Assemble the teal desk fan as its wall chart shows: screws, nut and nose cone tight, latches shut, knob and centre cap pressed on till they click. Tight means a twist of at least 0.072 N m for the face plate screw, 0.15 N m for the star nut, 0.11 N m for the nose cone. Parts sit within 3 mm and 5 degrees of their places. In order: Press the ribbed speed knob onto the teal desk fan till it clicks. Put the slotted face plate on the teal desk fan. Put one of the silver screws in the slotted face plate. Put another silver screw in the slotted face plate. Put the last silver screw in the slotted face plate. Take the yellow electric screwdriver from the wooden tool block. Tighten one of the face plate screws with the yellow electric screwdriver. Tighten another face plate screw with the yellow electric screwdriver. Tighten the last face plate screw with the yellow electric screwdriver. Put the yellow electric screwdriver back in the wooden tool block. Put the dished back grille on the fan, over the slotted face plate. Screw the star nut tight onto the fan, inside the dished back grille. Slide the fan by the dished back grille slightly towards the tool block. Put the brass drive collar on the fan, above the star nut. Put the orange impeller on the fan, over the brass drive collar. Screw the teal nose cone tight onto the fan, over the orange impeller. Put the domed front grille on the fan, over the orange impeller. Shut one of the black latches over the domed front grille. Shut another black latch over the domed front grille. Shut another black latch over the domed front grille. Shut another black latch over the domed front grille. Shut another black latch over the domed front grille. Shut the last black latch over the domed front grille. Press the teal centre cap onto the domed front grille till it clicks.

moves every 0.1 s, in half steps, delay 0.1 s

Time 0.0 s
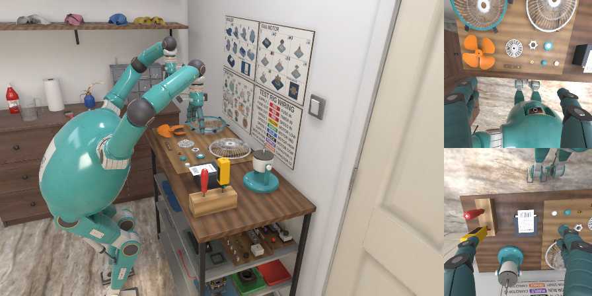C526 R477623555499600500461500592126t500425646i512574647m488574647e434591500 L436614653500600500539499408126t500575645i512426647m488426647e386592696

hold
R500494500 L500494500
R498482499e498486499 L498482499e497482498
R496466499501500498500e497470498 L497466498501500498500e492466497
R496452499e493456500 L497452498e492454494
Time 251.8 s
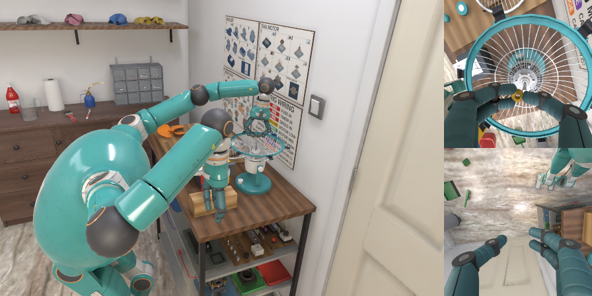C526 R500622407500600500472500596036t500473645i512526647m488526646e452598361 L543641566489599501599512493009t500515629i512490631m488489630e479600582

hold
hold
hold
hold
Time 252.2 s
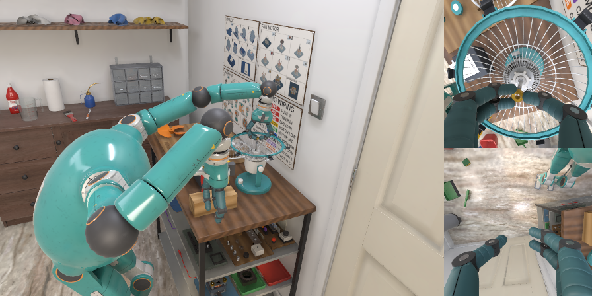C526 R499622407500600500472500596036t500473645i512526647m488526646e452597361 L544642565489599501599511492009t500515629i512490631m488489630e480601581

hold
L501508498
L500516496
hold
L501504498
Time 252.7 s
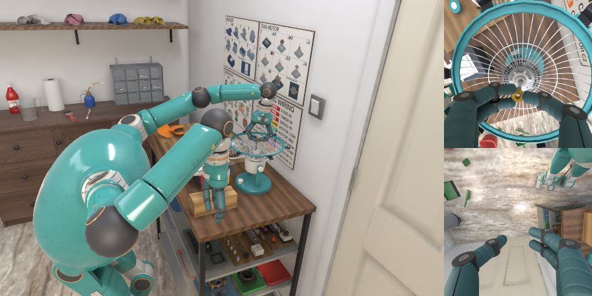C526 R499622407500600500472500596036t500473645i512526647m488526646e452597361 L544644564489599501599512492009t500515629i512490631m488489630e480602582

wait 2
L500502500
L500506500
L500508500
L500508500
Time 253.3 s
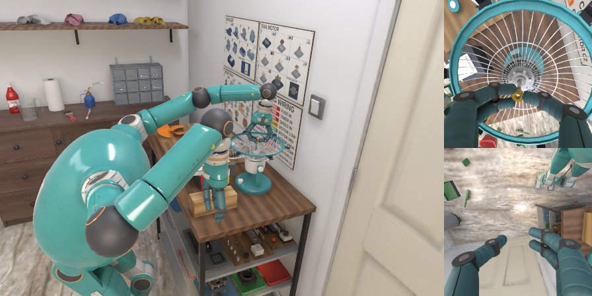C526 R499622407500600500472500596036t500473645i512526647m488526646e452597361 L544645564489599501599511492009t500515629i512490631m488489630e480602582

hold
L501506503
Lt500497499i500502499
hold
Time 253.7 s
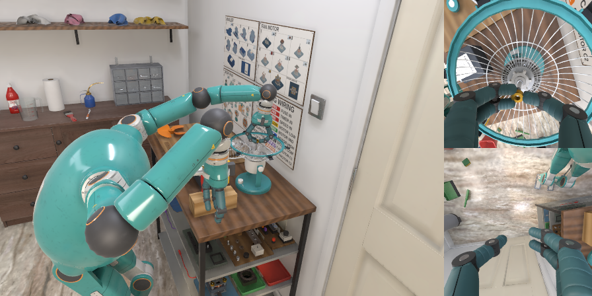C526 R499622407500600500472500596036t500473645i512526647m488526646e452597361 L544645564489599501599511492008t500515629i512490630m488489630e480602583

L500502500
hold
L500500500
hold
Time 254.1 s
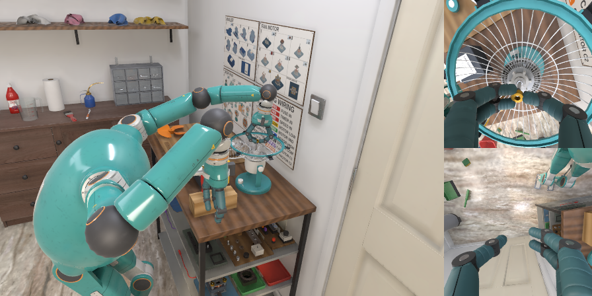C526 R499622407500600500472500596036t500473645i512526647m488526646e452597361 L544646564489599501599511492008t500515629i512490630m488489630e480602582

hold
hold
L498502499
hold
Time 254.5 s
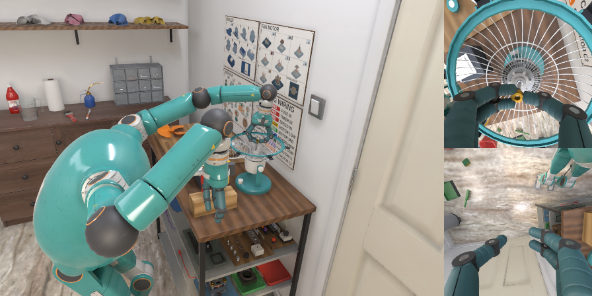C526 R499622407500600500472500596036t500473645i512526647m488526646e452597361 L544646564489599501599511492008t500515629i512490630m488489630e480602583

hold
L503500499
hold
L502502501
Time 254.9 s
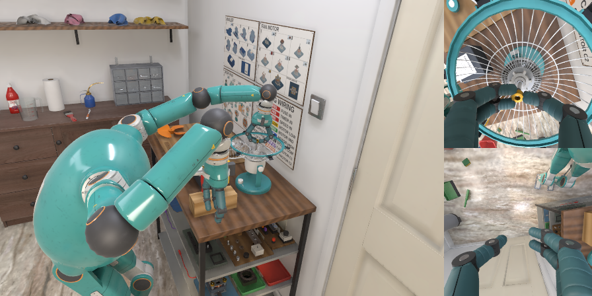C526 R499622407500600500472500596036t500473645i512526647m488526646e452597361 L544646564489599501599511492008t500515629i512490630m488489630e480602582

L499502502
hold
L497500501
L498500499
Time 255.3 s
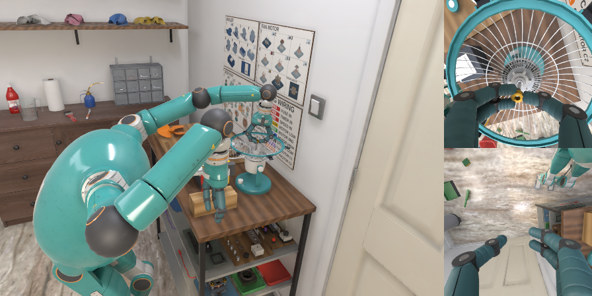C526 R499622407500600500472500596036t500473645i512526647m488526646e452597361 L544646564489599501599511492008t500515629i512490630m488489630e480602583

hold
L501502498
hold
L503500499
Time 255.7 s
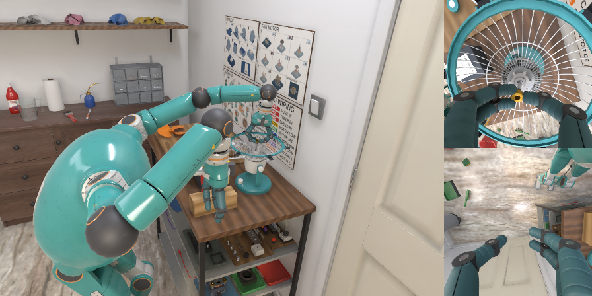C526 R499622407500600500472500596036t500473645i512526647m488526646e452597361 L544646564489599501599511492008t500515629i512490630m488489630e480602583

hold
hold
hold
L500502500
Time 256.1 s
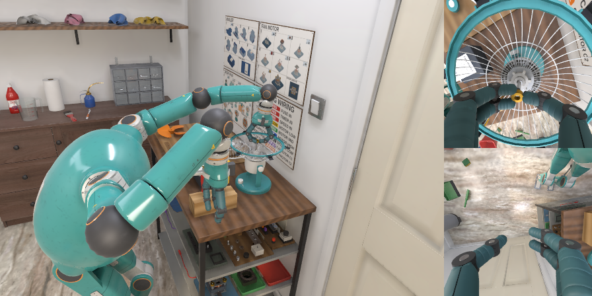C526 R499622407500600500472500596036t500473645i512526647m488526646e452597361 L544645564489599501599511492008t500515629i512490630m488489630e480602582

L501502503
hold
L499502502
L497500501
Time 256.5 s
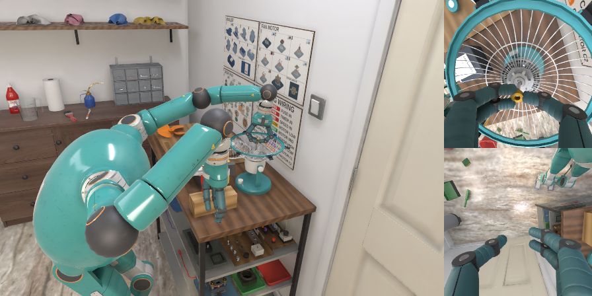C526 R499622407500600500472500596036t500473645i512526647m488526646e452597361 L544646564489599501599511492008t500515629i512490630m488489630e480602582

L497500501
L498500499
L499500497
hold
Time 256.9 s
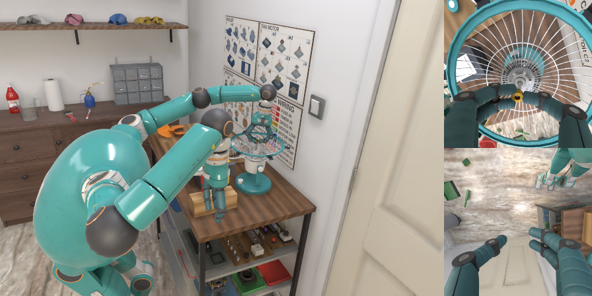C526 R499622407500600500472500596036t500473645i512526647m488526646e452597361 L544646565489599501599511492008t500515629i512490630m488489630e480602583

L500500496
L501500496
hold
L502500501t500497499i500502500m500502500
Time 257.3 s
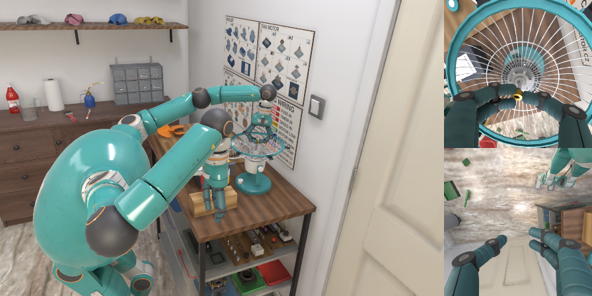C526 R499622407500600500472500596036t500473645i512526647m488526646e452597361 L544646564489599501599511492007t500514629i512490630m488490630e480602582

L504500501
L503500503t500498499
hold
L499502504
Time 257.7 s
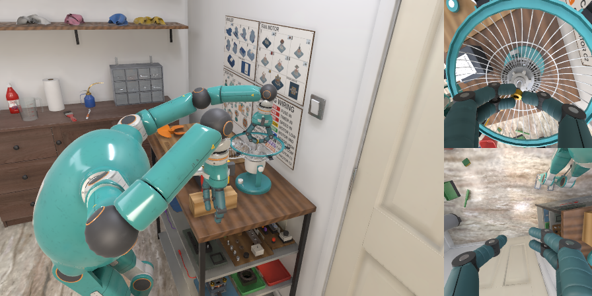C526 R499622407500600500472500596036t500473645i512526647m488526646e452597361 L544645564489599501599511492007t500514629i512489631m488489631e480602582

Lt500498498i500504498m500503498
L497500503t500497498
L497500501
L498500499
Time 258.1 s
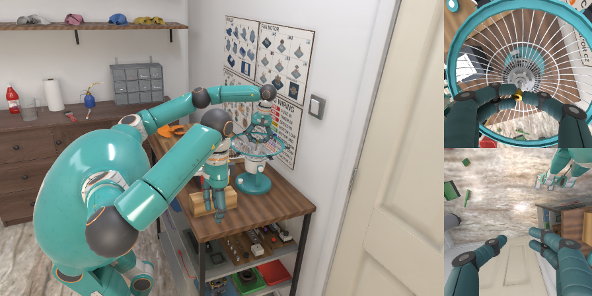C526 R499622407500600500472500596036t500473645i512526647m488526646e452597361 L544646564489599501599511492007t500514629i512490631m488490630e479602583

L499500497
L501500496
hold
L503500497
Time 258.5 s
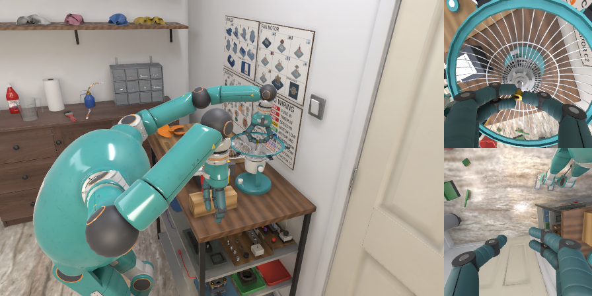C526 R499622407500600500472500596036t500473645i512526647m488526646e452597361 L544646564489599501599511492007t500514629i512490630m488490630e480602583

L504500500t500498499i500502499m500501499
Lm500502499
Li500503499
Lt500497499i500504498m500503499
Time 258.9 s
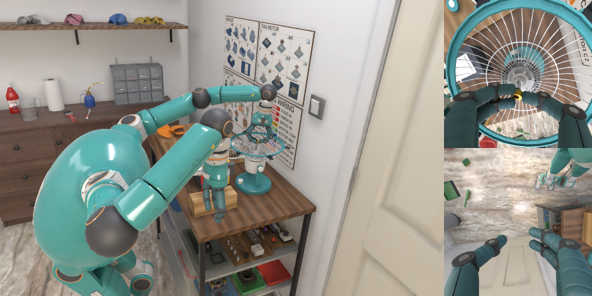C526 R499622407500600500472500596036t500473645i512526647m488526646e452597361 L544646564489599501599511492007t500514629i512489631m488489630e480602582

hold
hold
L503504499
L500508500
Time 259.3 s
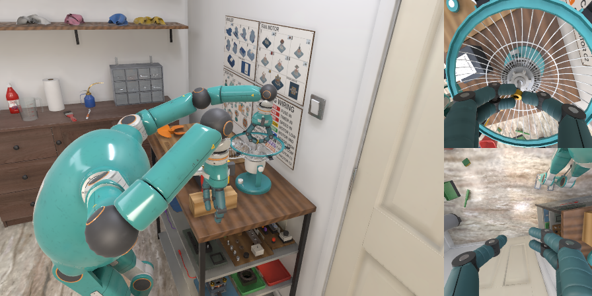C526 R499621407500600500472500596036t500473645i512526647m488526646e452597361 L544646564489599501599511492007t500513629i512490630m488489630e480602582

L500510500
L502512501
L502516501
L502518501
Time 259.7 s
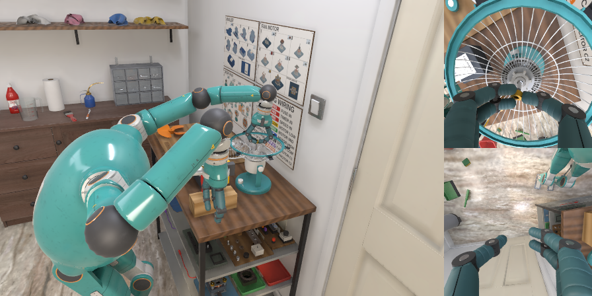C526 R499622407500600500472500596036t500473645i512526647m488526646e452597361 L544646564489599501599511492006t500513629i512490630m488490629e480603583

hold
hold
hold
L504508501
L504502501
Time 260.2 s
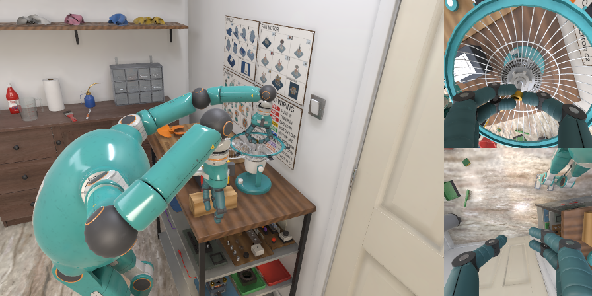C526 R499622407500600500472500596036t500473645i512526647m488526646e452597361 L544646564489599501599511492006t500513628i512490630m488490629e480603583

hold
L502504501
hold
hold
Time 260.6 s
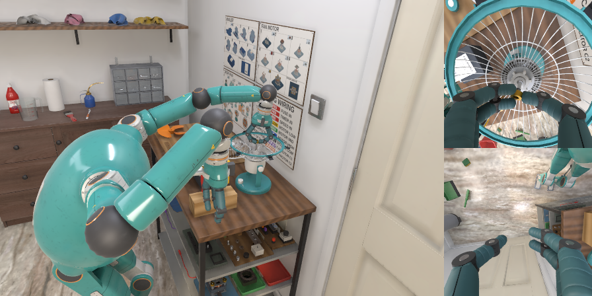C526 R499622407500600500472500596036t500473645i512526647m488526646e452597361 L544646564489599501599511492006t500513629i512489630m488490630e480603583

L503504499
hold
L502504501
hold
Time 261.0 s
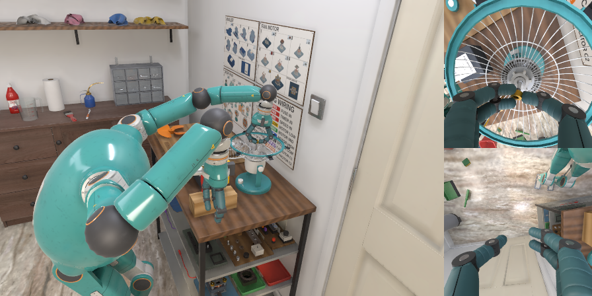C526 R499621407500600500472500596036t500473645i512526647m488526646e452597361 L544646564489599501599511492007t500513629i512489630m488490630e480603583

hold
hold
hold
L503504499
hold
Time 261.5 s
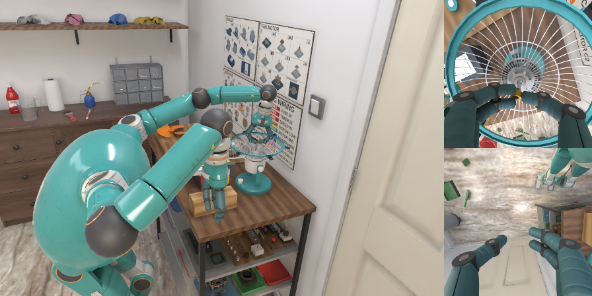C526 R499621407500600500472500596036t500473645i512526647m488526646e452597361 L544646564489599501599511492007t500513629i512489630m488490630e480603583

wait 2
L504504501
hold
L501506503
hold
L500504500
